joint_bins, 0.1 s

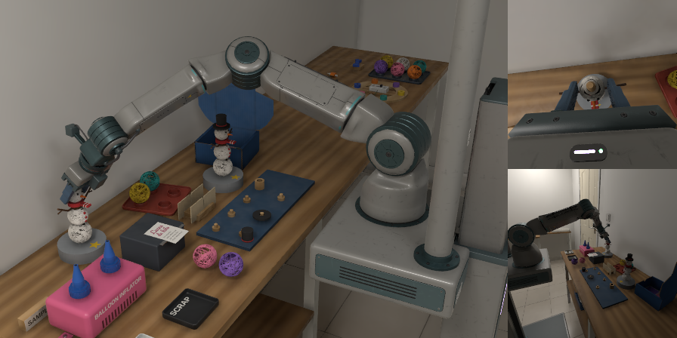R joints 3 67 54 74 86 -52 79, 765 254 167, 59 -3 -81, -6 -100 0, 50. Torso joints 589. Base. Camera -260 1284 952, 41 -79 -46, -89 -46 -1

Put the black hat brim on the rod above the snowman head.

130 124 130 130 132 126 125 116 128 128 128 128
